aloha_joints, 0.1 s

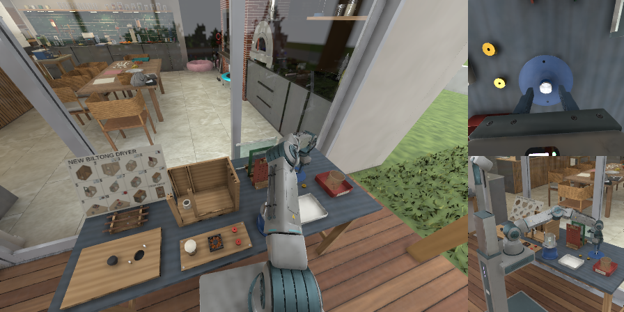R joints 14 73 -48 54 50 70 27, 634 -376 51, 0 0 -100, 99 15 0, 51. Torso joints 497. Base. Camera 7 135 757, 75 -14 -65, -18 -98 0
[0.250, 1.281, -0.844, 0.938, 0.872, 1.217, 0.469, 0.46, 0.497, 0.000, 0.000, 0.000]

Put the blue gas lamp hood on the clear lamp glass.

[0.251, 1.303, -0.830, 0.943, 0.878, 1.187, 0.465, 0.46, 0.497, 0.000, 0.000, 0.000]
